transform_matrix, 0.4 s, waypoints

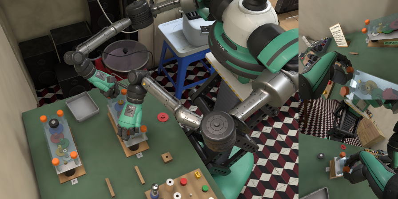R 493 -167 153, 1 0 -100, -83 56 -1, 15, tips 15 32 124, 24 62 125, 6 62 125, -10 43 56, -22 41 51. L 492 37 153, 0 0 -100, -69 -72 0, 15, tips 15 -32 124, 24 -62 125, 6 -62 125, -10 -43 56, -22 -42 50. Base. Camera 664 627 1085, -26 -58 -77, -91 41 0
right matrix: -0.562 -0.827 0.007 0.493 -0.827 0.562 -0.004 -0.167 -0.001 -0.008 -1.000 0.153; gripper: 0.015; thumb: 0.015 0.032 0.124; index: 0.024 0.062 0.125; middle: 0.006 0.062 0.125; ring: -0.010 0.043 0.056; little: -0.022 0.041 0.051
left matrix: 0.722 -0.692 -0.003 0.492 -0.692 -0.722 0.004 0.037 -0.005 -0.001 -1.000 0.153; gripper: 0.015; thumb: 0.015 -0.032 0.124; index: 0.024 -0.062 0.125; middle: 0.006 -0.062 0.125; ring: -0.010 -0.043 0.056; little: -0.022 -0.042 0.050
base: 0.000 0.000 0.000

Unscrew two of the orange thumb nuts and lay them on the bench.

right matrix: -0.697 -0.717 0.010 0.492 -0.717 0.697 0.001 -0.170 -0.008 -0.007 -1.000 0.167; gripper: 0.000; thumb: 0.017 0.050 0.118; index: 0.022 0.053 0.122; middle: 0.006 0.055 0.121; ring: -0.010 0.044 0.056; little: -0.021 0.041 0.051
left matrix: 0.466 -0.885 -0.005 0.493 -0.885 -0.466 -0.002 0.037 -0.001 0.006 -1.000 0.172; gripper: 0.000; thumb: 0.018 -0.049 0.119; index: 0.023 -0.055 0.123; middle: 0.006 -0.053 0.122; ring: -0.010 -0.044 0.055
